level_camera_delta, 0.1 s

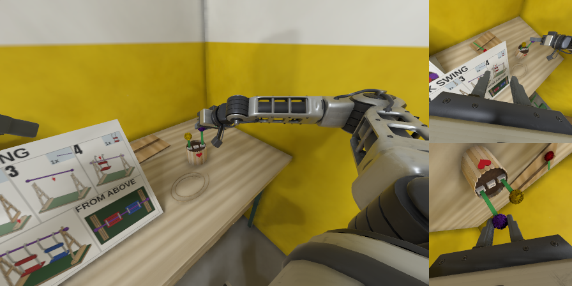R -51 280 490, -54 60 59, -84 -37 -40, 29. L -283 98 170, 10 71 70, 99 0 -13, 44. Base. Camera 1217, 0 59 81, 100 0 0

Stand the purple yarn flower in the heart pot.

R500507500500500500472 L500500500 B500500500
